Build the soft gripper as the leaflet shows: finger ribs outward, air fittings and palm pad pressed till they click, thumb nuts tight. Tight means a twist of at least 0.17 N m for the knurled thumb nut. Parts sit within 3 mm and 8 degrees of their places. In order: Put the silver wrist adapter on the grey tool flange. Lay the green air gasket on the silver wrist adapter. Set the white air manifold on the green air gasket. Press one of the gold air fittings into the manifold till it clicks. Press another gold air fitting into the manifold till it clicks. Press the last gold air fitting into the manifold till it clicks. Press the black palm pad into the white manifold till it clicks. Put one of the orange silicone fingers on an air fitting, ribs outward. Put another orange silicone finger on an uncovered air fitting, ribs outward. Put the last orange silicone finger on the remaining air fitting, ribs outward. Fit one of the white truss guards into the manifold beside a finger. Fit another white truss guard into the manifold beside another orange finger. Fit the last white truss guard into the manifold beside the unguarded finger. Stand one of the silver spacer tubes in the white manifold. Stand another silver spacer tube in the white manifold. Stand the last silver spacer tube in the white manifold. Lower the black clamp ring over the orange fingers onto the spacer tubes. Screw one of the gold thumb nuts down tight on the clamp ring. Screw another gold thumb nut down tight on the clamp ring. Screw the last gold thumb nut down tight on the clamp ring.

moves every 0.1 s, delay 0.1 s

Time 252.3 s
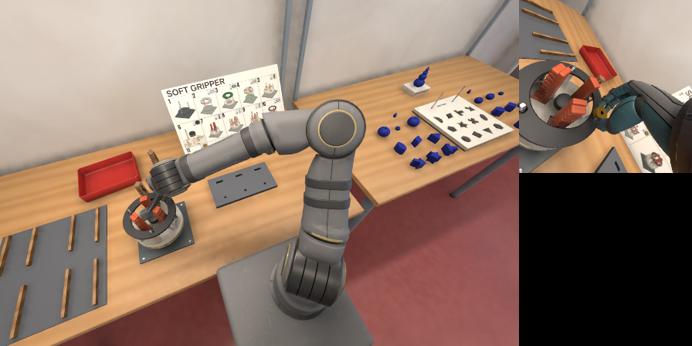C553 R429627328496600502426496567017t512524604i520554605m506554606e527557319

hold
R500499501499500498500t501506498i499497499m500496498
R500499500498500496500t500501500i500499500m500499500
R504499498t500499500i500501500m500501500
R510499497t500499500i500502500m500502500
R518499499t500498500i500502500m500502500
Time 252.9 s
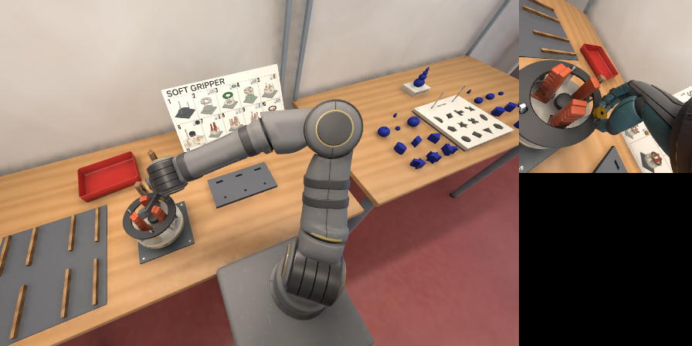C553 R430627327499600500426499567021t512523604i520556605m506556606e527557319

R522499505i499501499m500500499
R507500518i499496499
R488500526i498491499e488508510
R478500515i499490499e478506509
